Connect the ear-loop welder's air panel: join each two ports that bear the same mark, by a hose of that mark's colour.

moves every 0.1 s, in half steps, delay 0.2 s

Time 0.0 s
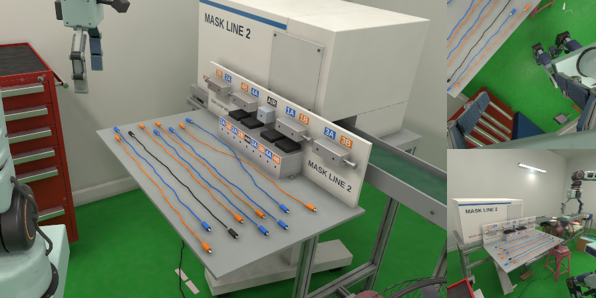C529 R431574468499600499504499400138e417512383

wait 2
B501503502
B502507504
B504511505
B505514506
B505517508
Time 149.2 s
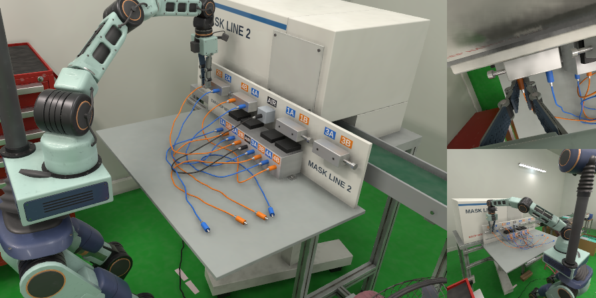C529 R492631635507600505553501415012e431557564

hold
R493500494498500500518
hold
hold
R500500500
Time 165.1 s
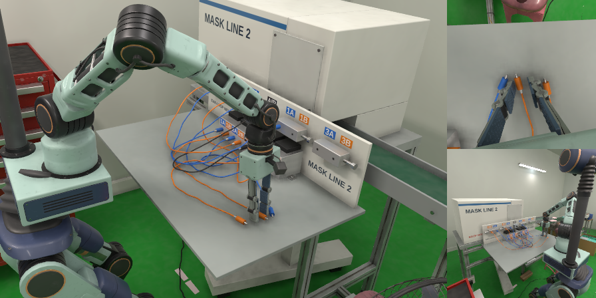C529 R531665477506600494431500428026e463544448

hold
hold
hold
hold
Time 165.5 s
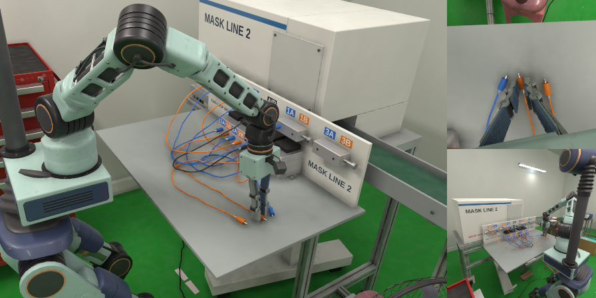C529 R531665477506600494431500428013e463544448

hold
hold
R500476500500494500500
R502450502500486500500
R503432513500476500500e474476505
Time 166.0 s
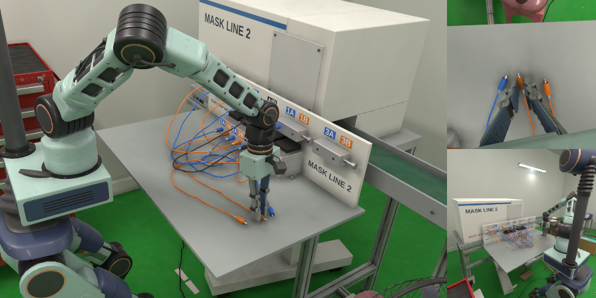C529 R531664477506600494431500427012e462543448

R507426524502470502500e478478507
R511426531500466502500e485484505
R513430534500464500500e491488504
R513434534500464500500
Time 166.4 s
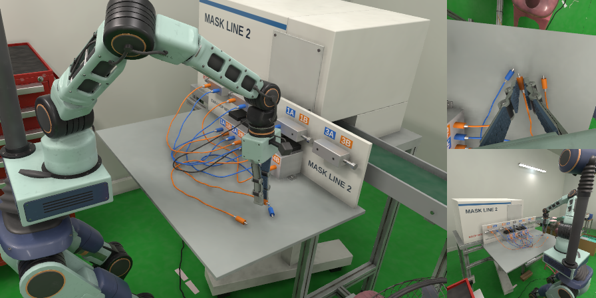C529 R532651480507600495444500417012e458539449

R511436535500464500500
R514444540500464500500
R514452546500466500500
R515462553500466500500
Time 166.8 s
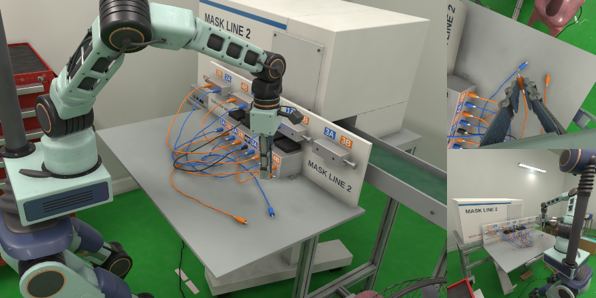C529 R534636488508600497469500405012e456537450

R514470554500464500500
R515480561500464500500
R516490565500466500500
R517498571500464500500
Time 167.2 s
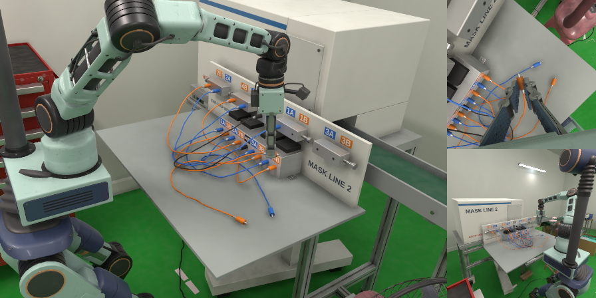C529 R538627498509600499495500400012e460538452

R519502572500464500500
R521506572500464500500
R521508570500464498500
R524514565502466498500
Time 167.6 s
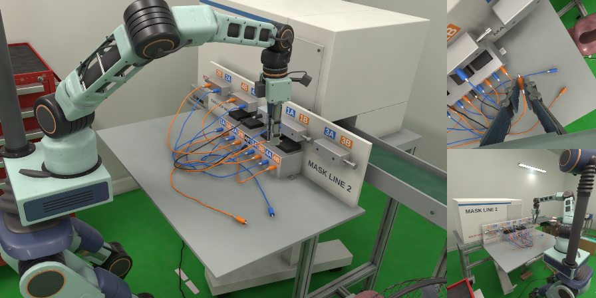C529 R542626516508600502526500403012e471545460

R526520557500468498500
R523520542500476500500
R516516528500484500500
R510508512502492498500
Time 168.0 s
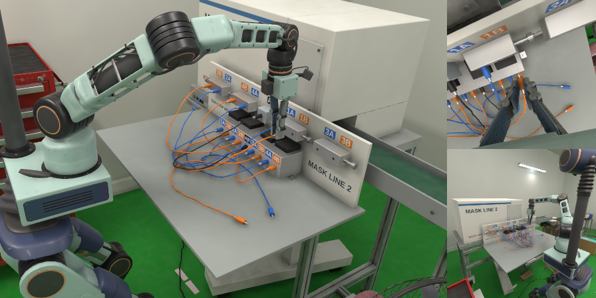C529 R547629528507600504547500412012e477550466

R503502503500496498500
hold
hold
R514500501
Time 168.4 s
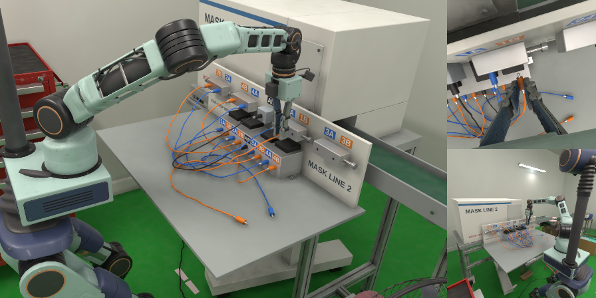C529 R549631532507600504554500416012e480553468

R526502502
R525504506
R519502508
R520496513501500496500
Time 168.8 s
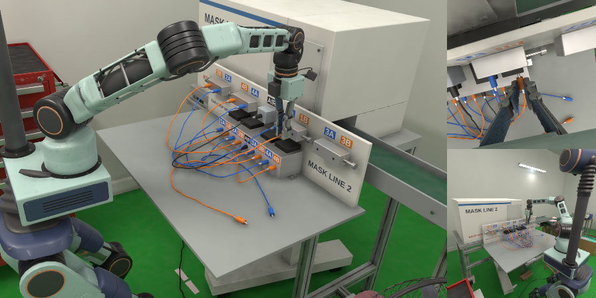C529 R553632532507600504554500416012e483556471

R527496516503500495500
R534494522506500491500
R539494525
R539494525
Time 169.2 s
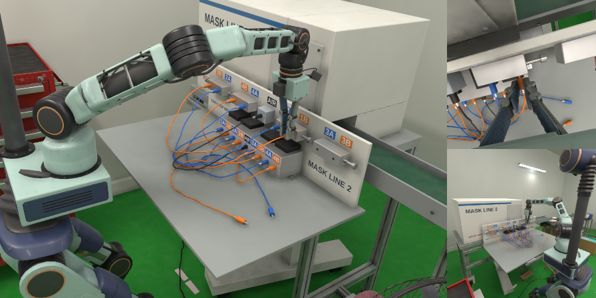C529 R554632533506600504554500416012e484558473

R531494519507502489500
R520494513507502489500
R509496506504500493500
R500498500503500497500
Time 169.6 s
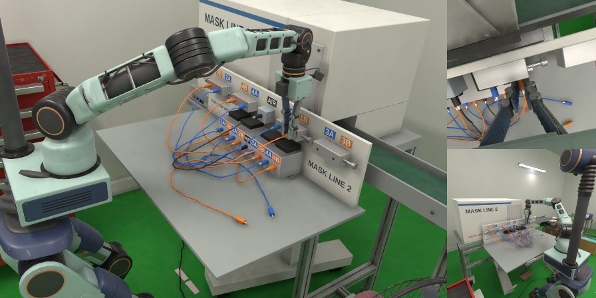C529 R556632534506600504554500416012e485559475

R493500494500500498500
R491500494
hold
R491500496500500502500
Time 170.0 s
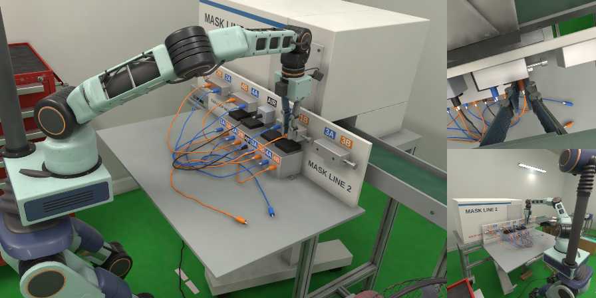C529 R556632534507600504554500416012e484557474

hold
R491500494499500504517
hold
R497498497
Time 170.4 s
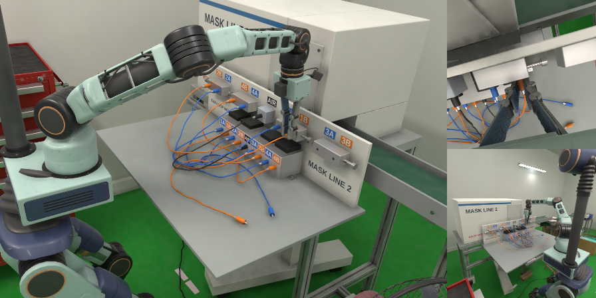C529 R556632534508600504554500416013e484557473

R500500502500500500500
R500496502
R497476497500506500500
R492456492500512500500
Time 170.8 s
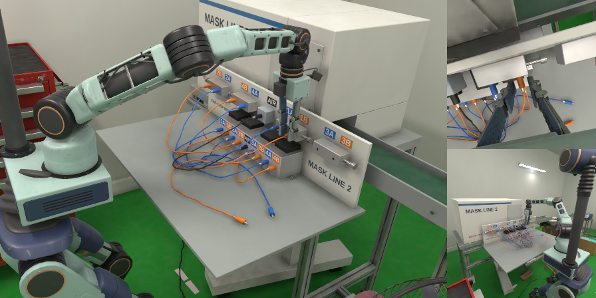C529 R555631533507600504554500416029e484557473

R488456479500524498500
R487470468500532498500
R486486460502536500500
R487496458502536502500
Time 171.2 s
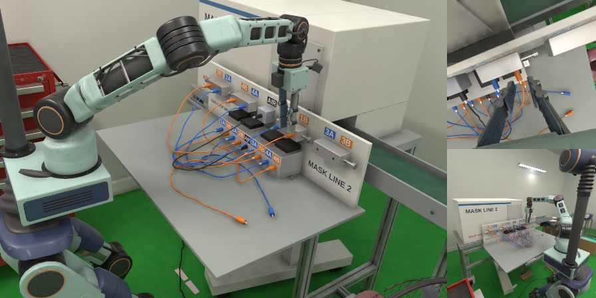C529 R552623529508600503539500408029e479551470

R487500456500536502500
R489500457500536500500
R487500456500538500500
R487500458500536500500
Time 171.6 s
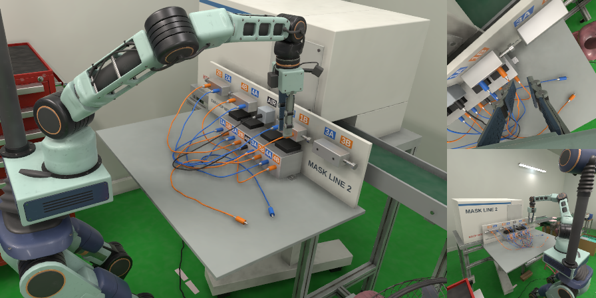C529 R550623521509600501515500401029e476548466

R487500458500536502500
R489500457500536502500
R487500456500536500500
R487500458500536500500
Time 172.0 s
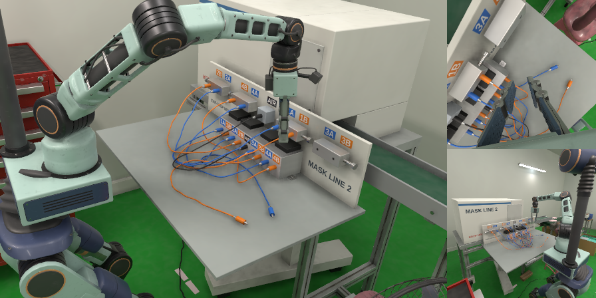C529 R547623510508600499484500401029e469542462

R487502458500536500500
R490504461500536500500
R490508463500536502500
R489514465500538502500
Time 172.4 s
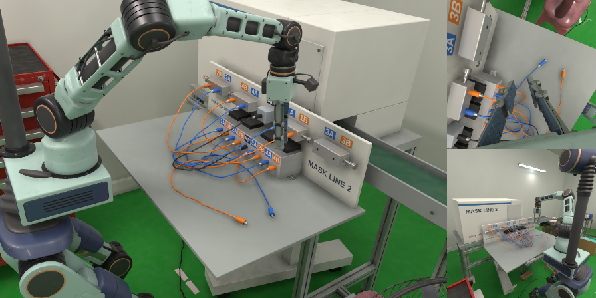C529 R544623501508600497457501410029e464538459

R492520470500536500500
R494524474500536500500
R495530476500536500500
R497534479500536500500e500498508
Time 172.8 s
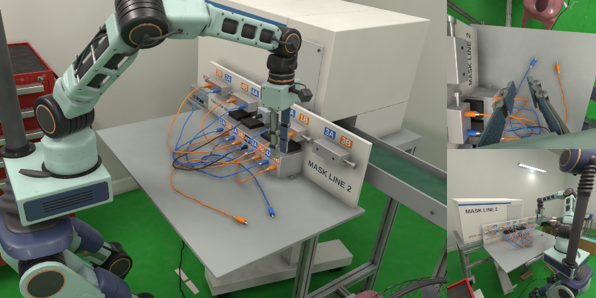C529 R542627494506600495433500426029e462537458

R496536481500536500500
R497538485500536500500
R496542483500536500500
R498542483500536500500e512514492
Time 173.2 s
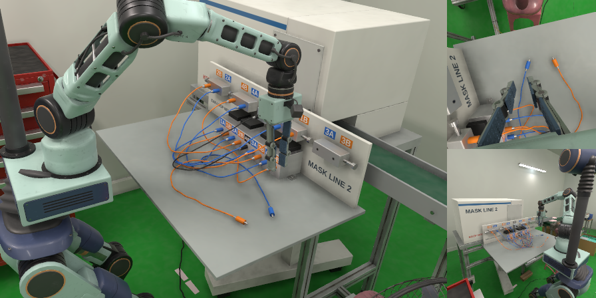C529 R541634490505600493417500444029e462537459

R498540483500536500500e516520485
R496542483500536500500e513518487
R496540483500536500500e513518487
R497538485500534500500e514522483
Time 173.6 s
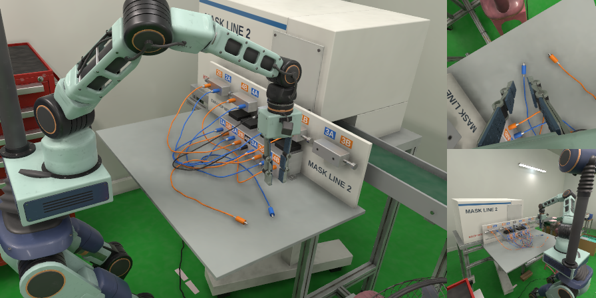C529 R541645486502600492404500472029e465541457

R499528487500526500500e509518488
R498520491500518500500
hold
R500502500500502500500
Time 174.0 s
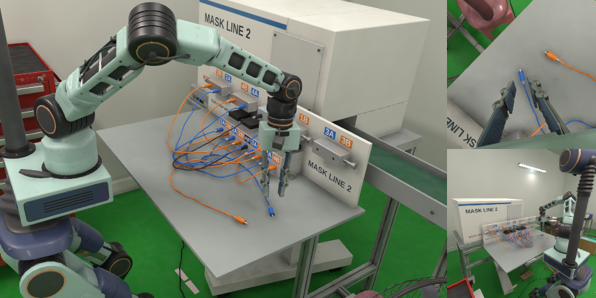C529 R540651483500600492400500493029e468545455

hold
hold
R500518500
R500536502500498500500e515522489
R500548502e519532480
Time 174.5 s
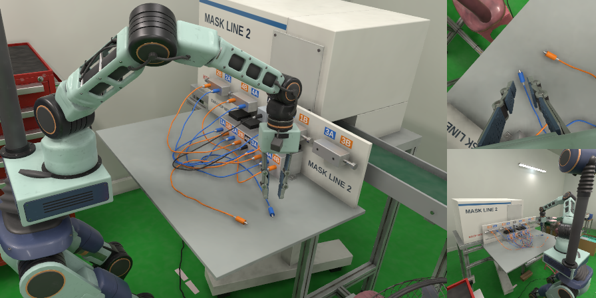C529 R540652483500600492400500494029e468545455

R500548500500498500500e518530484
R500542500e514522493
R502530500
R500516500
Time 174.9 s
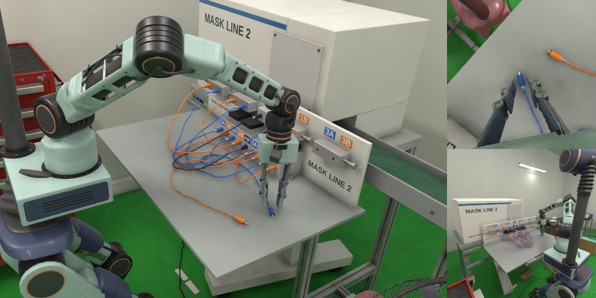C529 R540662483500600492400499492029e472552452

R500504500
hold
R500500500500500500471
hold
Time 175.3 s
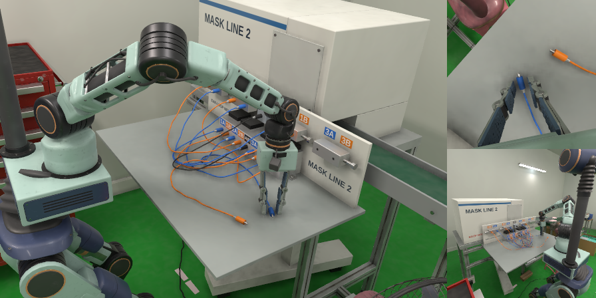C529 R540665484500600492400500492029e473553452

hold
hold
hold
hold
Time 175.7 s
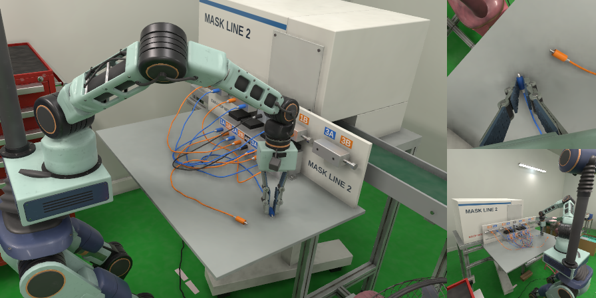C529 R540665484500600492400499492013e473553452

hold
hold
R506476493500496500500
R510456484500490500500
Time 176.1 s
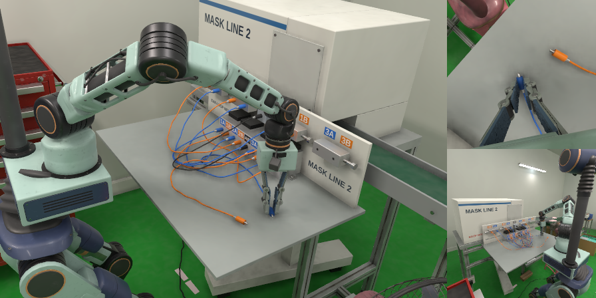C529 R540665484500600492400500492012e473553452

R511458478500480500500
R512474476500470500500
R513482476500464500500
R511486478500464500500
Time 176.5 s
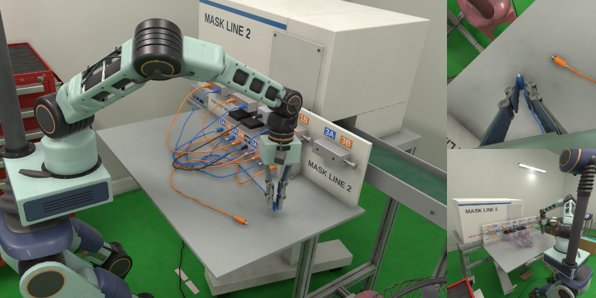C529 R542658481501600492401500484012e470551450

R512486476498464500500
R512486476498464500500
R513484476500464500500
R513484476500462500500
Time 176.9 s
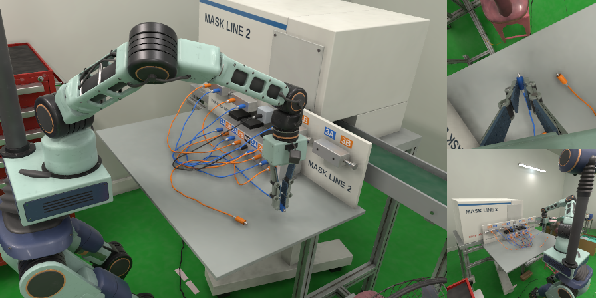C529 R544654475503600492409500458012e468552446

R512486476500462500500
R511486478500464500500
R512484482500464500500
R513482489500464500500
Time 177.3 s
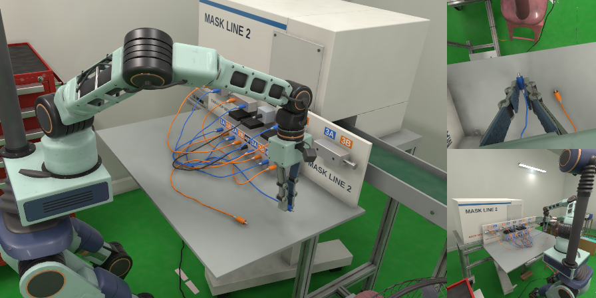C529 R547651470505600493425500434012e467553442

R514480503500462500500
R512478519500462500500
R513476536498464500500
R513474544498464500500
